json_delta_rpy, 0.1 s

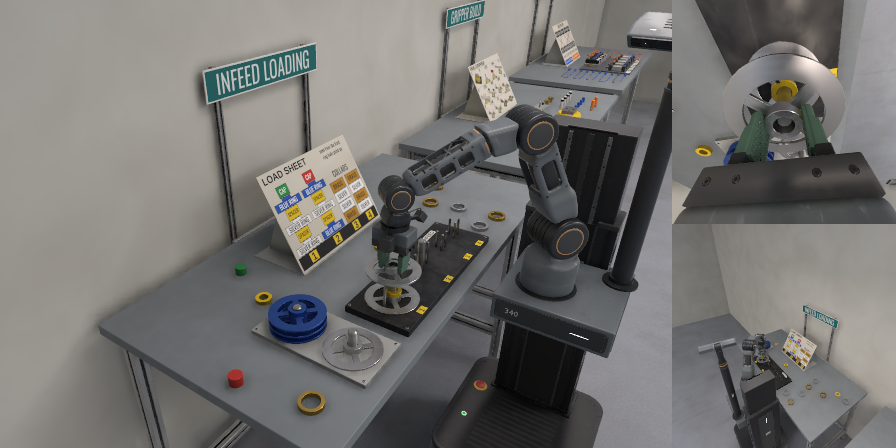R 391 -297 126, 0 1 -100, 1 100 1, 42. Base. Camera 1349 209 824, -72 -51 -48, -57 82 -1

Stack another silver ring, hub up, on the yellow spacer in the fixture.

{"arm": {"position": {"x": -0.1, "y": 0.2, "z": -13.1}, "grip": 0.32}}
